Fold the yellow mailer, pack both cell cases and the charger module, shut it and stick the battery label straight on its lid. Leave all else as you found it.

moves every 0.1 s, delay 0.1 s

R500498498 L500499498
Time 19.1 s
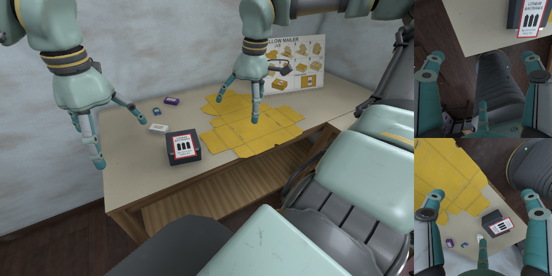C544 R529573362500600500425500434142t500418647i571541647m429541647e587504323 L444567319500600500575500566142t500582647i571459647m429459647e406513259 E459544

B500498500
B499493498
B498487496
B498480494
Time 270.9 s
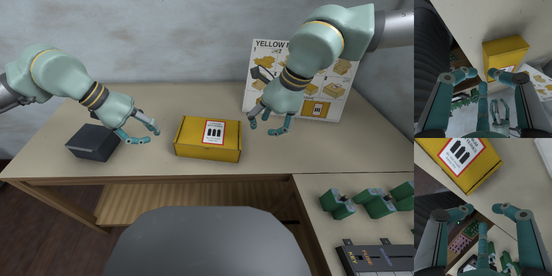C548 R541585336488598516598508519040t500472647i524514646m476514646e607510292 L459590333551585513475500597024t500520646i518490646m483490647e372555287 E500548

hold
hold
hold
hold
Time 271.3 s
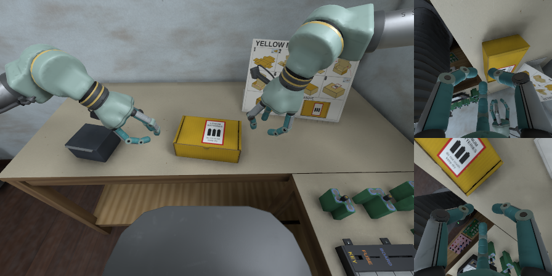C548 R540585336488598516598508519040t500472647i524514646m476514646e607510292 L459590333551585513475500597024t500520646i518490646m483490647e372555287 E500548

hold
hold
hold
hold
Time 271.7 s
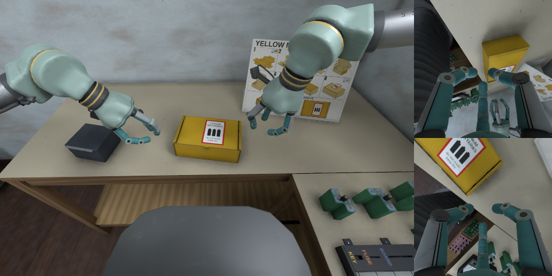C548 R540585336488598516598508519040t500472647i524514646m476514646e607510292 L459590333551585513475500597024t500520646i518490646m483490647e372555287 E500548

done
